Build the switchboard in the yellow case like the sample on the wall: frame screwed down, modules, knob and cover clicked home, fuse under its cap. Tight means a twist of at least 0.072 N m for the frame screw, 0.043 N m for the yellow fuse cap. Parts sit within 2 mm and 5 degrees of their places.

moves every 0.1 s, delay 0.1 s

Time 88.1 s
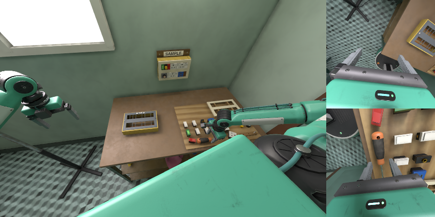C549 R577665331500600500479500598050e647557298 L383606322500600501591499541110e351584240 E476549

hold
R498499500
hold
hold
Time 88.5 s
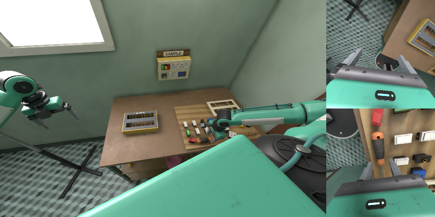C549 R576665331500600500479500598050e646557299 L383606322500600501591499541110e350584240 E476549

R499499499
hold
R500499499500499500500
hold
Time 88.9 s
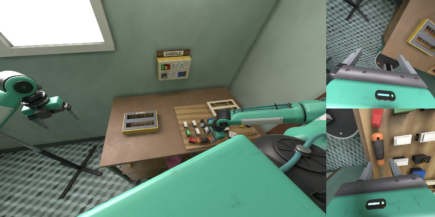C549 R576665331500600500478500598050e646557299 L383606322500600501591499541110e350584240 E476549

hold
hold
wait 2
R501503498500505500500
R502508498500509500500
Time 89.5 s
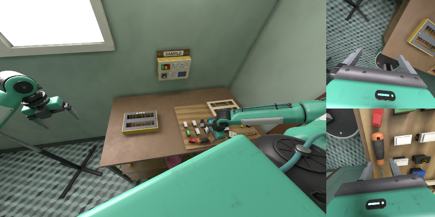C549 R576665331500600500479500598050e646557299 L383606322500600501591499541110e350584240 E476549

R501511499500506500500
R500511499500502500500
R500511499
R500509499
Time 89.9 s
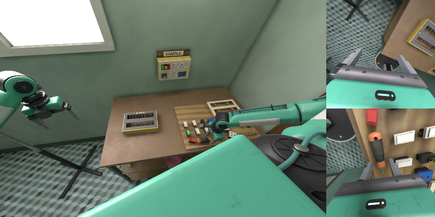C549 R577671331500600500487500599050e645559302 L383606322500600501591499541110e350584240 E476549

R500505498
hold
hold
R499499499500500500460
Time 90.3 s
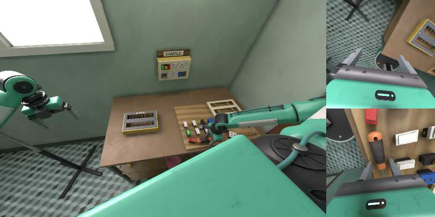C549 R577672330500600500487500599050e644559303 L383606322500600501591499541110e350584240 E476549

R499499499500500500460
R500499500501500500460
hold
R500499499500500500500
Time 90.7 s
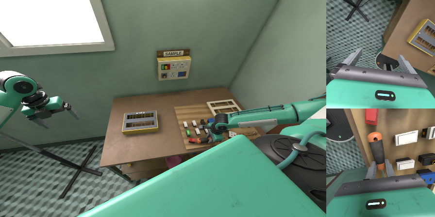C549 R577672331500600500487500599027e644559303 L383606322500600501591499541110e350584240 E476549

hold
hold
R500490499 L511498499501500498460e499496501
R500479499 L524496499502500495460e498491502
R499467498499499503500 L537494499504500493460e497486503
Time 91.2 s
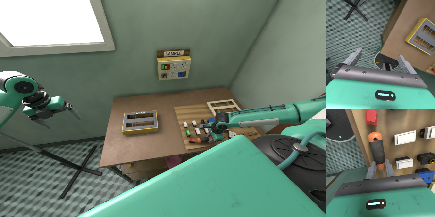C549 R577670330500600500486500599027e645559302 L386605322503600502591497541098e350584240 E476549

R496458498498498506500e513492469 L548493500505500491469e498482507
R489454499498497509500e511495470 L554492500504500489500e501491510
R479455500497496512500e507498480 L556492500505500488500
R469461500496495513500 L556492501505500488500
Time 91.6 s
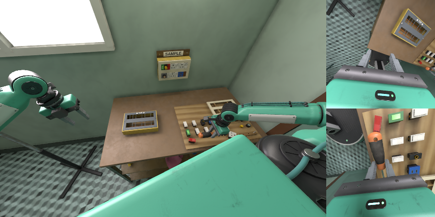C549 R573651331489599497483501599027e650555290 L408602322516598508590482540056e349578244 E476549

R460468501496495513500 L556492502505500489500
R454475502496496512500 L557492501505500489500
R451480502497496513500 L557491500505500488500
R450482501497496513500 L556491500505501488500
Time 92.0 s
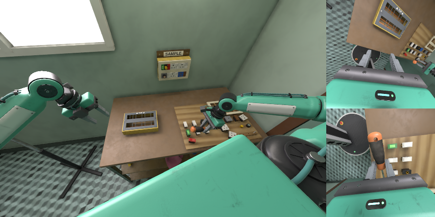C549 R552638332468594489475503597027e648556296 L436599323535592516584462538056e356584254 E476549

R450483501496496513500 L556491500505501489500
R450483502496495513500 L556491500505500489500
R450483502497495513500 L555491500505500489500
R449482501497496513500 L555492500505500489500
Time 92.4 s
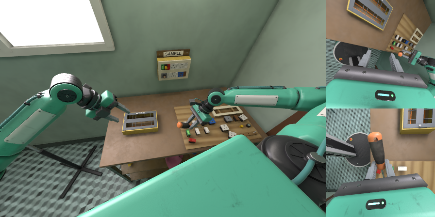C549 R533631333454587482468503595027e642558307 L458595324548585521578448534056e363589262 E476549

R450482501497496513500e478502534 L553494500505500489500
R453483501497496512500e477501532 L544500501504500491500
R458485502497497511500e477502528 L533506503503500494500
R467488500498498509500e481502521 L525511504
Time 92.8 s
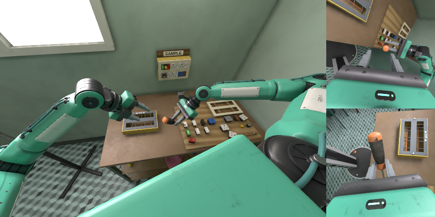C549 R509623334439574473461501592027e630559325 L482595325560576526569435531056e376597272 E476549

R479491500499498506500 L520514504
R490495499 L516514504
R497499499500500501500 L513513503
L506507501
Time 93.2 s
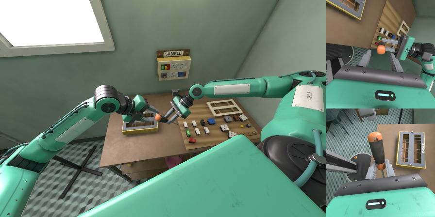C549 R504621334435571471460500591027e627560328 L489601327560575527569434530056e381600274 E476549

hold
hold
hold
hold
